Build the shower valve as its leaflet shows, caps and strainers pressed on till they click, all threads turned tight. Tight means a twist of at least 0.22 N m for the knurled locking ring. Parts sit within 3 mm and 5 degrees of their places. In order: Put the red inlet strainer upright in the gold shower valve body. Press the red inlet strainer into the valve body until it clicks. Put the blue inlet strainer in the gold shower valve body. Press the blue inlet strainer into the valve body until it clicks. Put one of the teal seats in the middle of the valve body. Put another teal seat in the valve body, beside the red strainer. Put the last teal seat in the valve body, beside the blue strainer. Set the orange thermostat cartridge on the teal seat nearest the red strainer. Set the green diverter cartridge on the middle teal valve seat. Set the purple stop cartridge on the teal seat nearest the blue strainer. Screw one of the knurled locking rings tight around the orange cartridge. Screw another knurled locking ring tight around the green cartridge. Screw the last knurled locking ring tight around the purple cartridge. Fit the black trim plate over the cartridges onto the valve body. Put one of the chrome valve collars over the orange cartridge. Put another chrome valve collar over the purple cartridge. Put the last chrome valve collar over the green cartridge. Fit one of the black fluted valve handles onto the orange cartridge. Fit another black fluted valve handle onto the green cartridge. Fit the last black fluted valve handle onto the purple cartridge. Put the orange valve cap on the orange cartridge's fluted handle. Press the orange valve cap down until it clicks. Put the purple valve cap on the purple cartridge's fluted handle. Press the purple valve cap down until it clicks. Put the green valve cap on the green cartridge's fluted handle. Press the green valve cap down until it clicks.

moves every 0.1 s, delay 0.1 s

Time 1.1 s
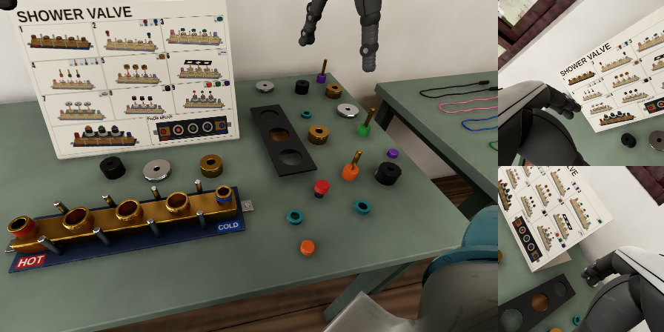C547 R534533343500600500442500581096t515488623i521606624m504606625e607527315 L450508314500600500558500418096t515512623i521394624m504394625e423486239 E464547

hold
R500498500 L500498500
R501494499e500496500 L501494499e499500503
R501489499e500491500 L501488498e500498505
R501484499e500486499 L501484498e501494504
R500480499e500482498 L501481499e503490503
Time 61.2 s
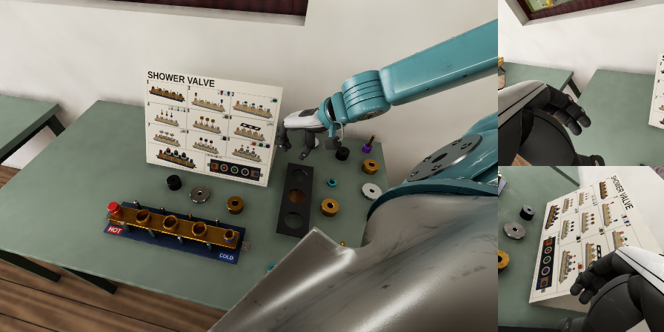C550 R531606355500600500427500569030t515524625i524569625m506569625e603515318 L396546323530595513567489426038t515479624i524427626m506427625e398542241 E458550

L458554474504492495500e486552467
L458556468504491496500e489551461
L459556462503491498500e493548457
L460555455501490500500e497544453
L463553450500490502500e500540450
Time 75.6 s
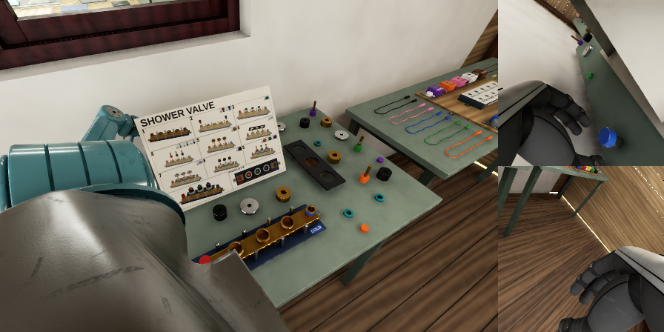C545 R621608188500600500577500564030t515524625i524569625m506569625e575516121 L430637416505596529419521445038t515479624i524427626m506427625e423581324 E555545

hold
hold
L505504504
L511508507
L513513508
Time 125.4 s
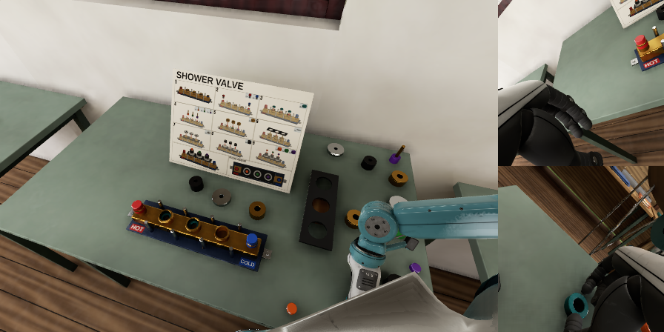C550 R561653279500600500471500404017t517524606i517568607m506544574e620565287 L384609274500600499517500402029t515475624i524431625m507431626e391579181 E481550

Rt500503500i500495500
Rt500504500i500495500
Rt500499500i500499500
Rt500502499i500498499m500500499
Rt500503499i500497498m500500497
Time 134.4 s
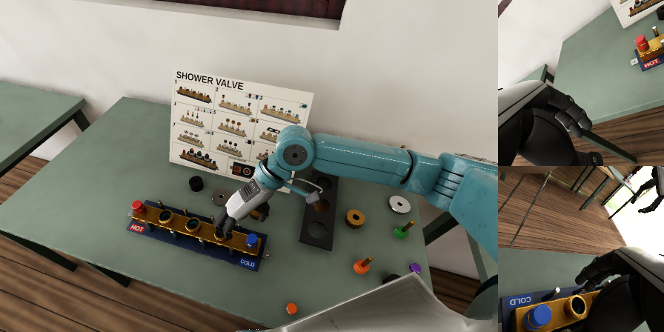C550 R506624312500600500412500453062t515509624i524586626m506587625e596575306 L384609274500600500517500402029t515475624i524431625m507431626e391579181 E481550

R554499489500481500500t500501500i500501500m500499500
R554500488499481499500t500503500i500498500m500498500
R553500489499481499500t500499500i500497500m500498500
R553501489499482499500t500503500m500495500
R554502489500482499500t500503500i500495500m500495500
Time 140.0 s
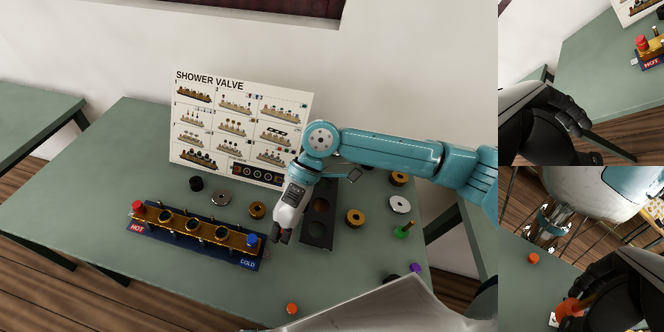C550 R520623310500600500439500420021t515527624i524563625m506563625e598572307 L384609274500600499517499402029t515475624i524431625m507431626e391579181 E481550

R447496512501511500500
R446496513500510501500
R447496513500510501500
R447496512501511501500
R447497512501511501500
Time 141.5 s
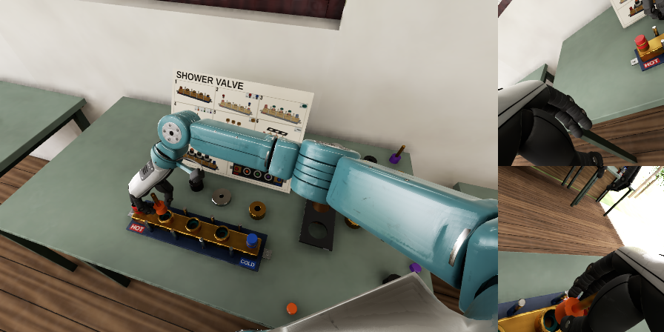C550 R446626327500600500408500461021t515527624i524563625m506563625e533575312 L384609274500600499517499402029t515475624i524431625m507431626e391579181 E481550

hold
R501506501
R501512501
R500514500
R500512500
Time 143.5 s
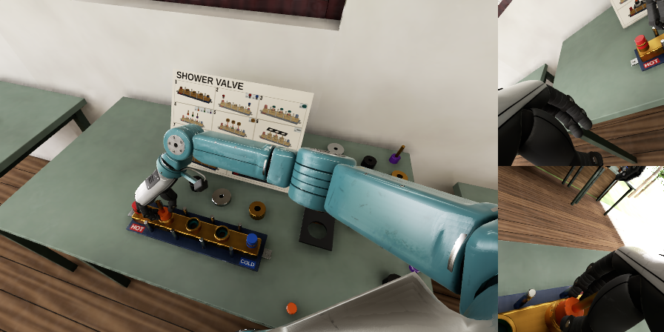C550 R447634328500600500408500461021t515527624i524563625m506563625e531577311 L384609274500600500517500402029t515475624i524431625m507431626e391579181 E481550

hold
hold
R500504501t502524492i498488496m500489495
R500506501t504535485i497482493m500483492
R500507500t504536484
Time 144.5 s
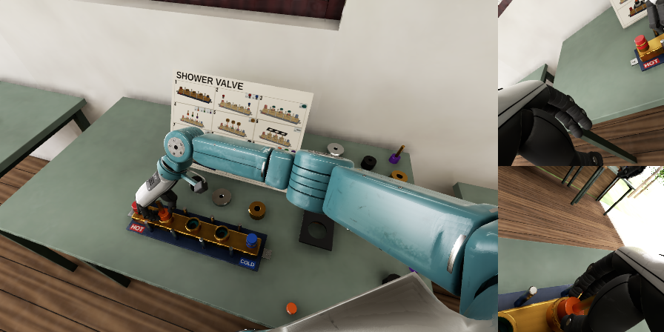C550 R446636328499600501408500461019t515528624i523563624m506563625e530577310 L384609274500600500517500402029t515475624i524431625m507431626e391579181 E481550

R501510500
R501511500e499500500
hold
hold
hold
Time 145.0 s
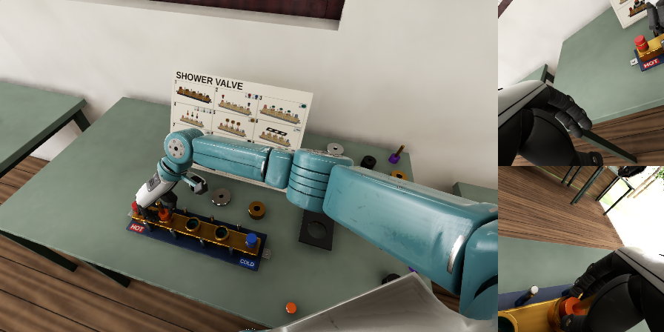C550 R446637328499600501408500461019t515528624i523562624m506562624e530577311 L384609274500600500517500402029t515475624i524431625m507431626e391579181 E481550

R501507501t502519494i499491498m500491497
R501504500t500501500i500499500m500499500
R501503500t500499500i500501500m500501500
Rt500499500i500502500m500502500
Rt500499500i500502500m500502500
R501500500t500498500i500502500m500502500
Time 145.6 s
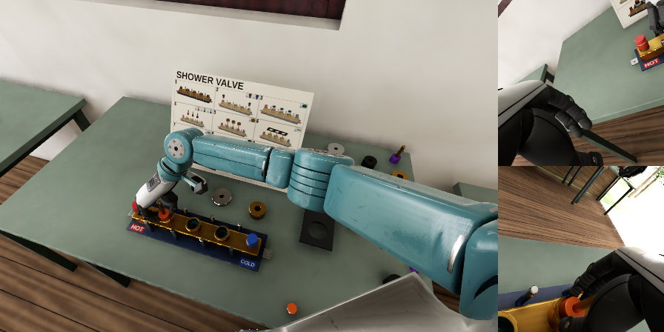C550 R446637328500600501408500461024t515525624i524565625m506564625e531577310 L384609274500600499517500402029t515475624i524431625m507431626e391579181 E481550

R500489500500500501500t500492500i500510500m500510500
R500474501t500493500m500512500
R500459501t500495500i500507500m500508500
R501451500t500499500
R508448499500499500500m500499500
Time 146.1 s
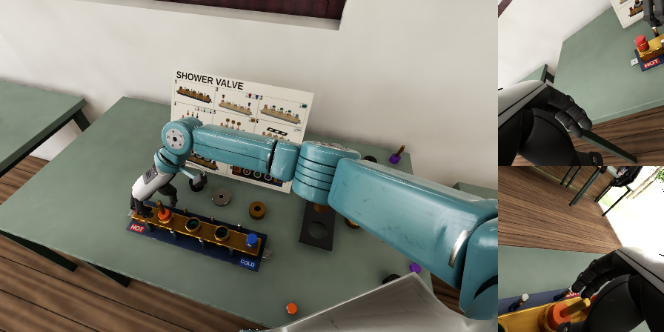C550 R446627328499600501408499461041t515519624i524574625m506576625e534574313 L384609274500600500517500402029t515475624i524431625m507431626e391579181 E481550

R518450499500498500500e521482516
R531459499500496500500e530485516
R542469498500494500500
R550480498499493500500
R554488498499493499500
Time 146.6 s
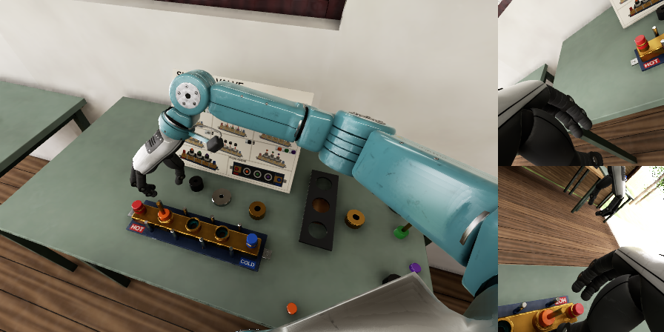C550 R459603327498600502410499456041t515519624i524575625m506575625e547567321 L384609274500600500517500402029t515475624i524431625m507431626e391579181 E481550

R556497497499493499500
R556502497499493499500
R556506498499493500500
R555509498499492500500
R555510498499492499500
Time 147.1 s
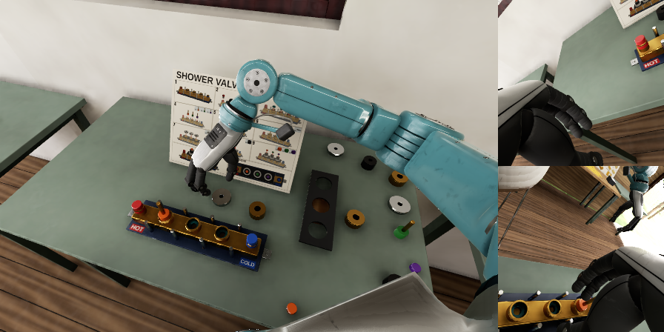C550 R488601326498600501416499445041t515519624i524575625m506575625e573568320 L384609274500600500517500402029t515475624i524431625m507431626e391579181 E481550

R555511498500493499500e544495485
R555512498500493499500e544493483
R555512498499493499500e541492481
R554512498499493499500
R554511498500493500500
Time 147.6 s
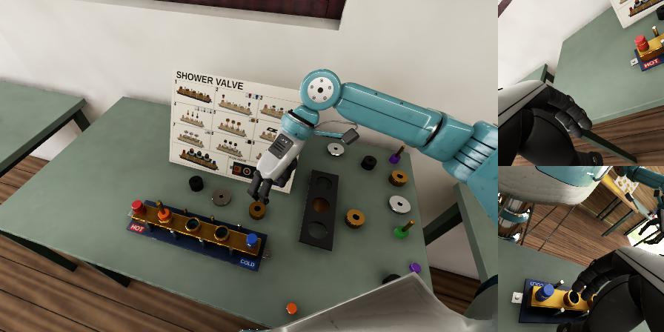C550 R518606325499600501425500434041t515519624i524575625m506575625e597566311 L384609274500600500517500402029t515475624i524431625m507431626e391579181 E481550

R555511497500493500500
R555511498500493499500
R554512498500493499500
R554512498499493499500
R554511498500493499500
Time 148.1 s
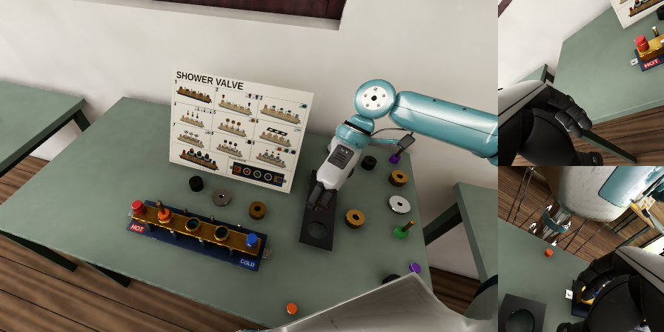C550 R547613323499600501434500425041t515519624i524575625m506575625e615559298 L384609274500600500517500402029t515475624i524431625m507431626e391579181 E481550

R554512498500493500500
R554512497500493500500
R554513498500493499500
R554513498500493499500
R554514498500493499500
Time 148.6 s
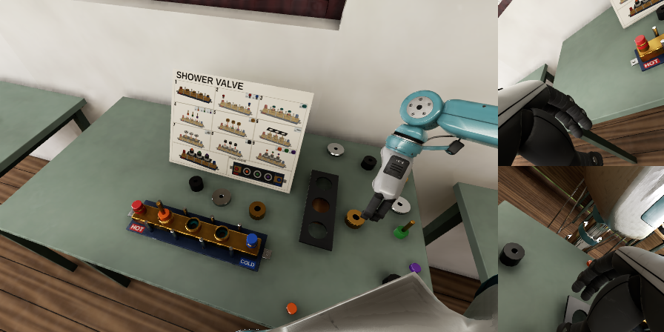C550 R577619322499600500444500417041t515519624i524575625m506575625e624549289 L384609274500600500517500402029t515475624i524431625m507431626e391579181 E481550

R552515498500493499500
R547516498500494499500
R536516498500495499500
R523515499
R511509500500498500500
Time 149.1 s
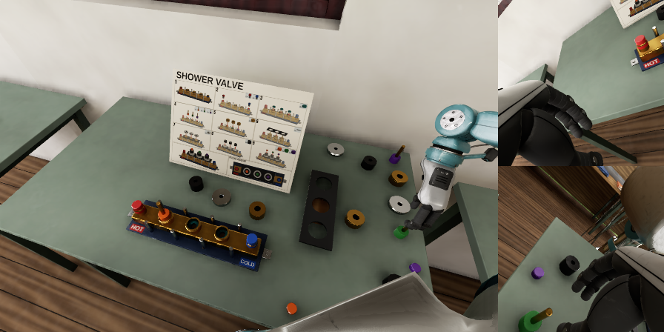C550 R602627321499600500454500411041t515519624i524575625m506575625e626546285 L384609274500600500517500402029t515475624i524431625m507431626e391579181 E481550

hold
hold
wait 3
R500500501
hold
hold
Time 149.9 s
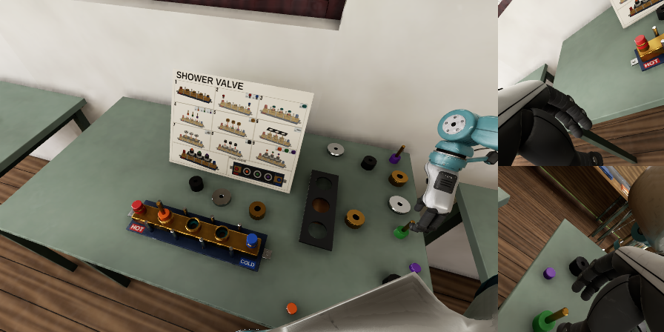C550 R605629321499600500455500411041t515519624i524575625m506575625e626547285 L384609274500600499517500402029t515475624i524431625m507431626e391579181 E481550

hold
R500511499
R500522499500500499500
R500529499
R500531499
R499528499
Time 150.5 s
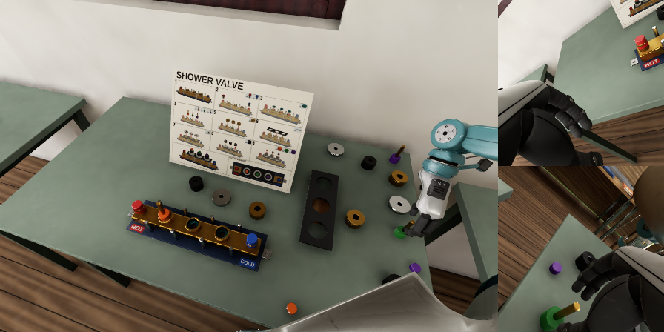C550 R605639320500600500455500411041t515519624i524575625m506575625e623554287 L384609274500600499517500402029t515475624i524431625m507431626e391579181 E481550

R500523500e493511506
R500513500501500500500
R500504500
hold
hold
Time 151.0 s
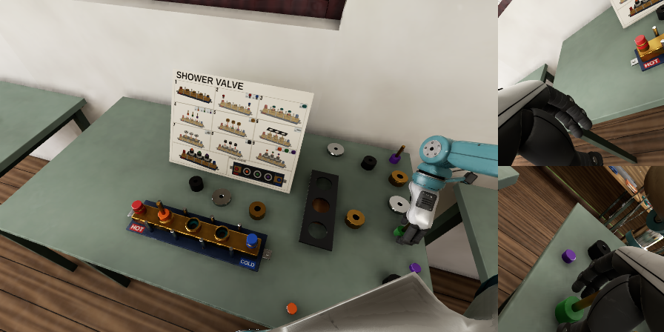C550 R605647320500600500455500411041t515519624i524575625m506575625e622557289 L384609274500600499517500402029t515475624i524431625m507431626e391579181 E481550

Rt500505500i500496500m500496500
hold
Rt500505500i500496500
Rt500504500i500496500m501496500
Rt500504500i500496500
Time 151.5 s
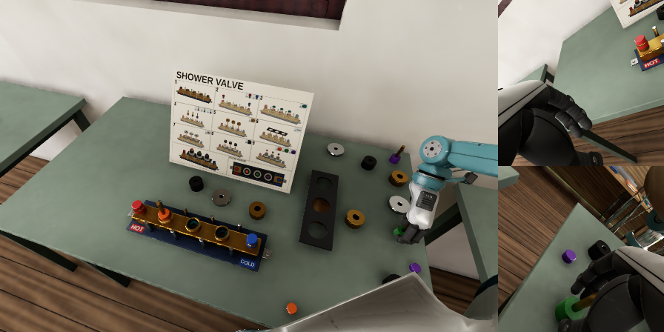C550 R605647320500600500455500411031t515524624i524570625m506570625e622557289 L384609274500600499517500402029t515475624i524431625m507431626e391579181 E481550

Rt500504500i500496500m500496500
Rt500504500i500496500m500496500
Rt500504500i500496500
Rt500499500i500496500m500501500
Rt500505499i500499500m500499500
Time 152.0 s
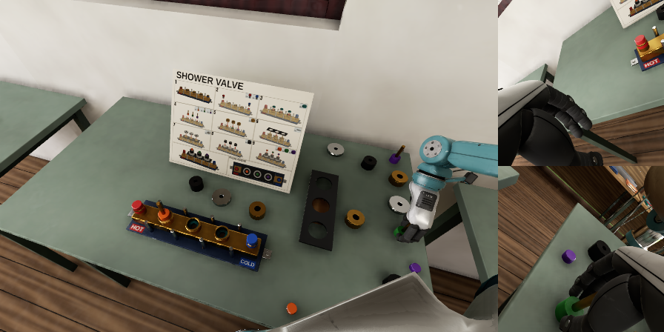C550 R605647320500600500455500411024t515527625i524565625m507566625e622557289 L384609274500600500517500402029t515475624i524431625m507431626e391579181 E481550

Rt501512497i499497499m500496499
Rt501515496i499496498m500494498
R498495500t501510497m500496498
R495485500500501500500t500510497i499494498m499494498
R484478501500502500500
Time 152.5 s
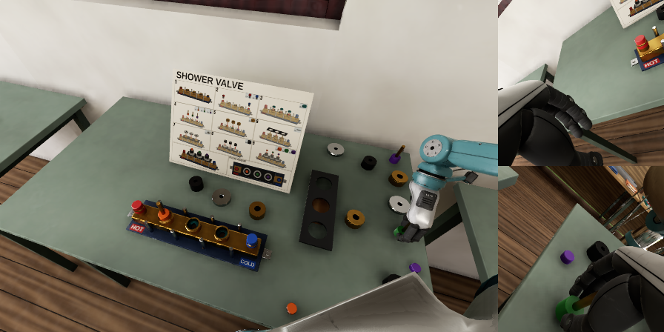C550 R605645320500600500455500411022t516529624i524566625m507566625e622557289 L384609274500600499517500402029t515475624i524431625m507431626e391579181 E481550

R469477501500503500500t501511497
R457480500500505500500t501513497i499493499m500494498
R451484500500506500500t501514496m500493498
R448488500499506501500t501515496i499492498
R448490501500505501500
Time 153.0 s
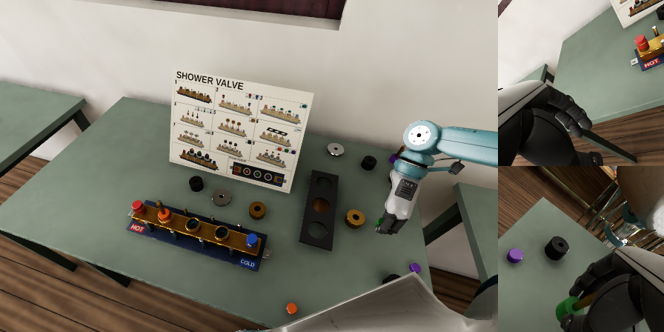C550 R585635321501600501448501415021t515529624i523565625m506566625e623553289 L384609274500600499517499402029t515475624i524431625m507431626e391579181 E481550

R448491501500505500500
R447492500500506500500
R447493500500506501500
R447494501500506501500
R447495501500506501500
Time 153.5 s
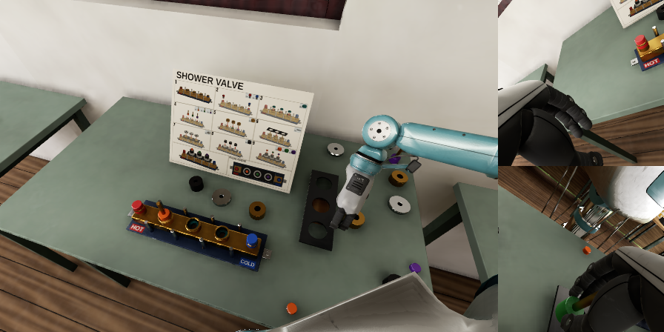C550 R554630321500600501439501421021t515529624i523565625m506566625e614563296 L384609274500600499517499402029t515475624i524431625m507431626e391579181 E481550

R448495501500506500500e476515518
R448495500500506500500
R447495500500506500500
R447495500500506501500
R447495500500506501500
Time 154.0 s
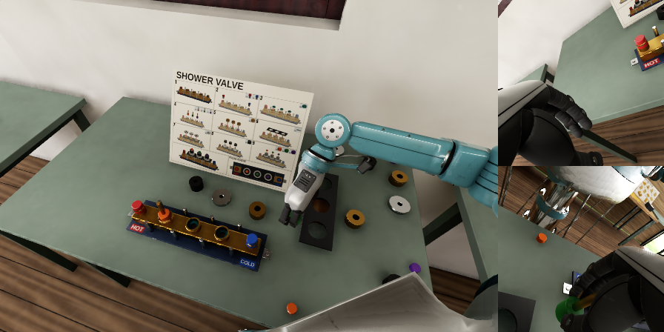C550 R528628321501600500431501427021t515529624i523565625m506566625e603570304 L384609274500600499517499402029t515475624i524431625m507431626e391579181 E481550

R448495501500506501500
R448495501500505500500
R447495500500505500500
R447495500500506500500
R447496500500506501500e459503511
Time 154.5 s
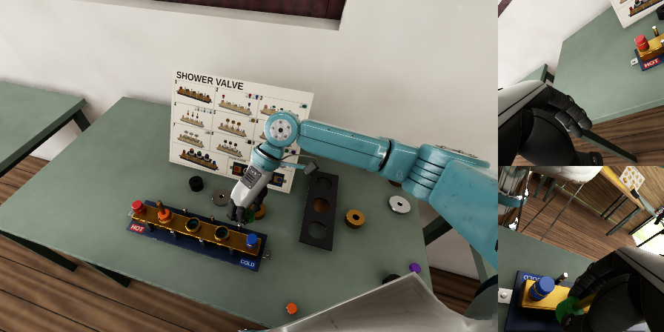C550 R499625321501600500424500435021t515529624i523565625m506566625e582577312 L384609274500600499517499402029t515475624i524431625m507431626e391579181 E481550

R447497501501506501500
R449499501501506500500
R451500500500505501500
R458503500500504501500
R470506500501504501500
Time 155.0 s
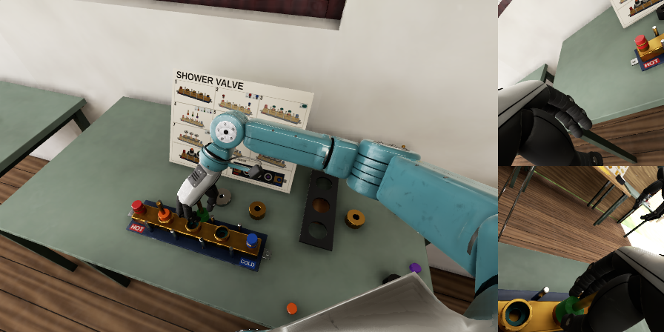C550 R470625322500600499417500443021t515529624i523565625m506566625e555578316 L384609274500600499517499402029t515475624i524431625m507431626e391579181 E481550

R483506500
R493504500500501500500
hold
hold
hold
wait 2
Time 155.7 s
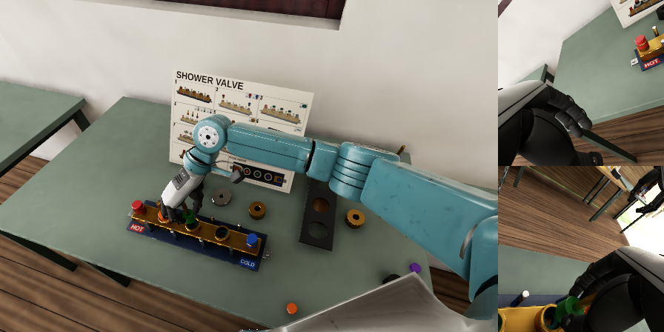C550 R465627322500600500416500446021t515529624i523565625m506566625e551578315 L384609274500600499517500402029t515475624i524431625m507431626e391579181 E481550

R500500499
hold
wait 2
R501505500
R502509500
R502511500
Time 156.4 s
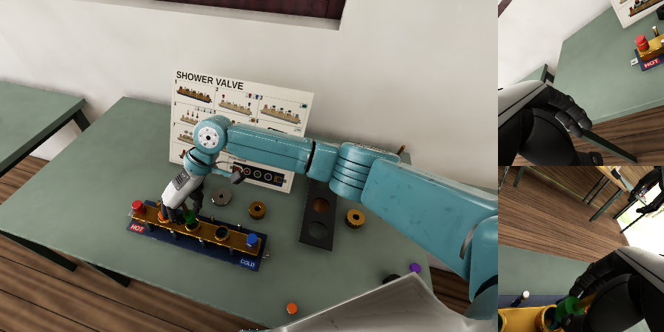C550 R466628322500600500416500446021t515529624i523565625m506566625e551579314 L384609274500600499517500402029t515475624i524431625m507431626e391579181 E481550

R502510500
R502508500
R501506500
R500504500
R499503500
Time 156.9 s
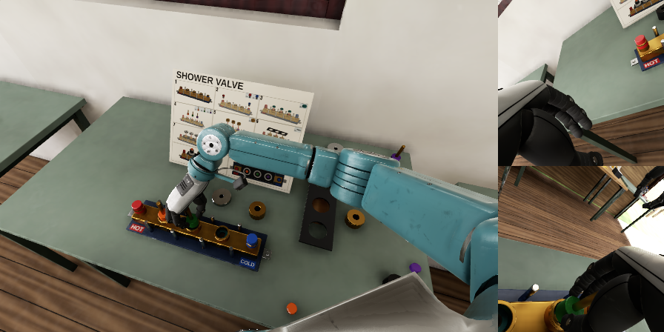C550 R467633322500600500416500446021t515529624i523565625m506566625e551581313 L384609274500600499517500402029t515475624i524431625m507431626e391579181 E481550

R498502500
hold
hold
R501500499
R502500499
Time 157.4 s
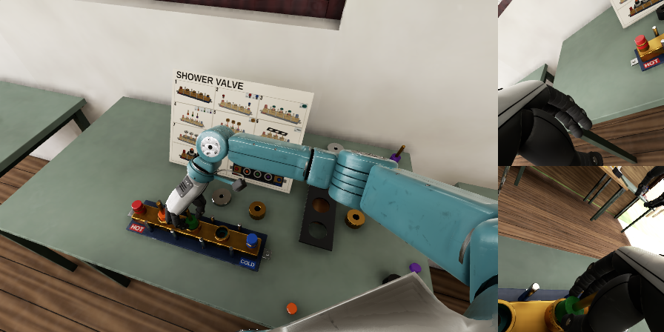C550 R466633322500600500416500445021t515529624i523565625m506566625e551581313 L384609274500600499517500402029t515475624i524431625m507431626e391579181 E481550

R502500501
R501501502
R500501502
R499501501t500514496m500492497
R500502500
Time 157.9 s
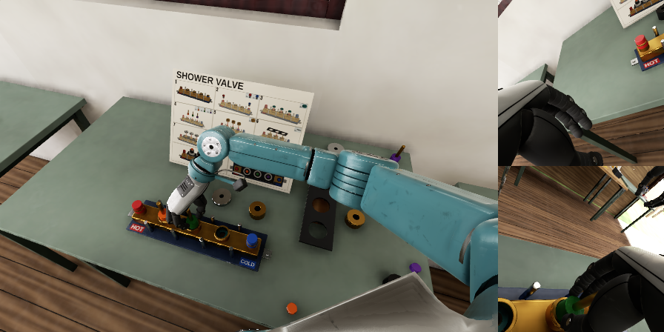C550 R466634322500600500416500445021t515529624i524565625m506566625e551581313 L384609274500600500517500402029t515475624i524431625m507431626e391579181 E481550

R500502499
R500502499
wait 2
R500504499t502524492i498488496m500488495
R500505499t503535485i498482494m499483492
R501507499t504536484m499483492
R501508500i498482494
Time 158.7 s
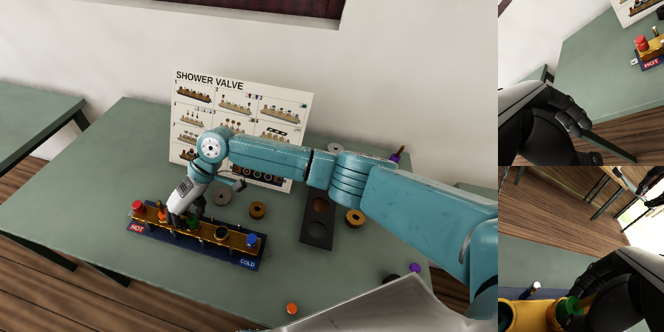C550 R466634322500600500416500446019t515530624i524564625m506565624e550581313 L384609274500600500517500402029t515475624i524431625m507431626e391579181 E481550

R500509500
R500509500
R501509499
R501510499
R501511500
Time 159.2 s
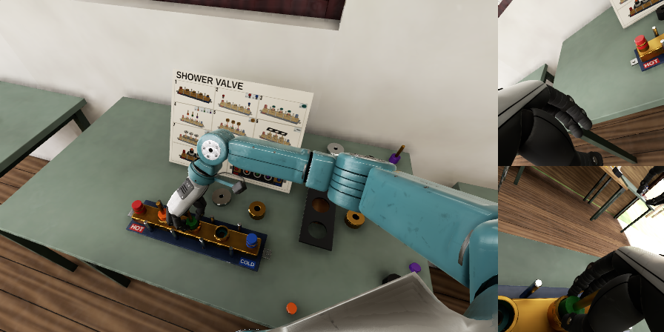C550 R466636322500600500416500446019t515530624i525564625m506565624e550582313 L384609274500600500517500402029t515475624i524431625m507431626e391579181 E481550

R501511500
hold
Rt504536483i496483494m499483493
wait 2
R501506500t502519494i499491497m500491497
R501503500t501500500i501500500m500499500
R501502500t500499500i501501500m500501500
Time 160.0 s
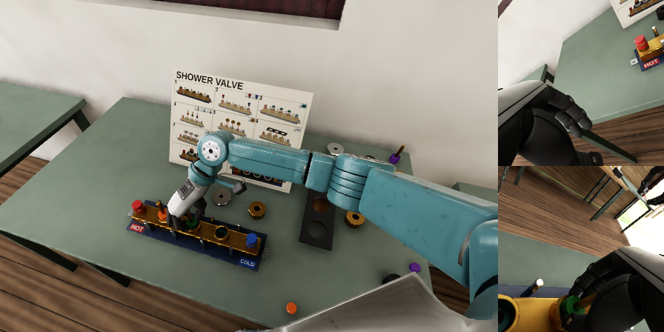C550 R466636322500600500416500445020t515530624i524564625m506565624e550582313 L384609274500600500517500402029t515475624i524431625m507431626e391579181 E481550

Rt500499500i500501500m500501500
Rt500499500i500502500m500502500
R501499500t500498500i500502500m500502500
R500488500500500501500t500490500i500509500m500509500
R500474501t500491500i499508500m500511500
